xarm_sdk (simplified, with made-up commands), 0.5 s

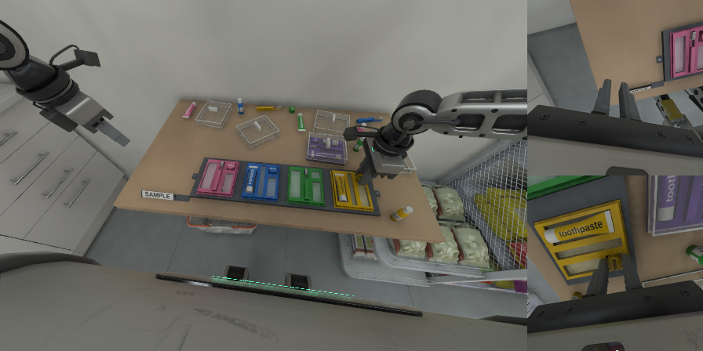R 411 -233 20, 0 0 -100, 100 1 0, 23. L 368 379 137, 16 -7 -99, -43 -90 0, 14. Base. Head 7 56. Camera 110 8 430, 55 7 -83, 12 -99 0
right.set_servo_cartesian([410.6, -232.9, 20.3, -180.0, 0.2, 90.5])
right.set_gripper_position(175)
left.set_servo_cartesian([367.6, 378.9, 136.7, -179.8, -9.8, -25.2])
left.set_gripper_position(111)
base.move(0.0, 0.0, 0.0)
head.move(6.8, 56.4)

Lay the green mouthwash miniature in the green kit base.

right.set_servo_cartesian([410.6, -233.0, 25.7, -180.0, 0.1, 90.5])
right.set_gripper_position(291)
base.move(-0.2, 0.0, 0.0)
